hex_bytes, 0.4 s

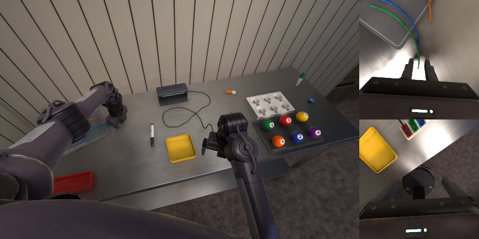R 152 622 283, 0 100 0, 96 0 -28, 110. L -325 771 531, -19 98 8, 39 0 92, 26. Base. Camera 798, 0 81 59, 100 0 0

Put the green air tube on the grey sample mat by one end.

8008008008008008000007E180A877800800800C40800800800
